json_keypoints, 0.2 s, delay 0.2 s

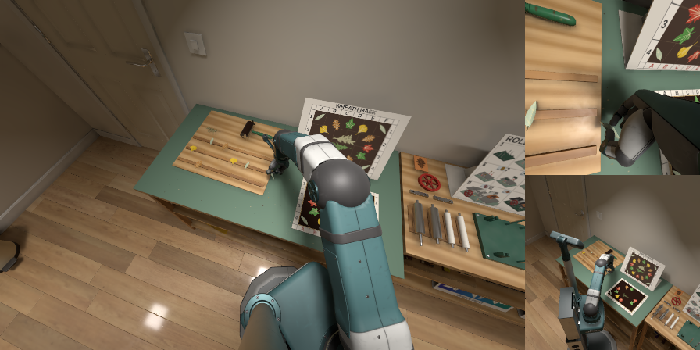R 236 571 50, -60 4 -80, 79 -7 -60, 3, tips 18 32 106, 19 56 108, 6 43 71. Base. Head 58 60. Camera -24 230 788, 27 42 -87, 85 -53 0
{"arm": {"points": [308.2, 566.6, 145.8, 226.9, 571.8, 57.0, 244.9, 570.4, 43.3], "thumb": [17.6, 32.1, 106.2], "index": [18.5, 56.3, 108.0], "middle": [6.5, 43.3, 70.6]}, "base": [0.0, 0.0, 0.000], "head": [1.012, 1.047]}

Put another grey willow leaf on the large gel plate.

{"arm": {"points": [354.1, 500.9, 142.9, 281.3, 532.6, 52.3, 293.7, 519.2, 40.3], "thumb": [17.6, 32.5, 106.0], "index": [18.6, 55.4, 107.0], "middle": [6.4, 43.3, 70.9]}, "base": [0.0, 0.0, 0.001], "head": [1.010, 1.047]}
